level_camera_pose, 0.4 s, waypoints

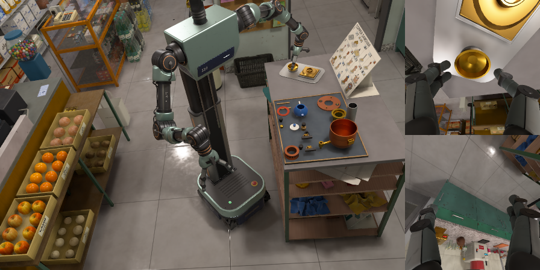R -152 1126 837, 17 96 -24, 81 0 59, 126, tips 0 -75 146, 12 74 147, -12 74 147. L 378 1346 1903, -20 98 6, -29 0 -96, 79, tips 0 49 145, 12 -48 147, -12 -48 147. Base. Camera 2268, -14 70 70, 98 19 0
R462781459517596476581500559126t500500500i500500500m500500500 L595836726480598506471500404079t500500500i500500500m500500500 B500500500

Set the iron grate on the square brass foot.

L595835724480598506470500405074t500494500i500504500m500504500
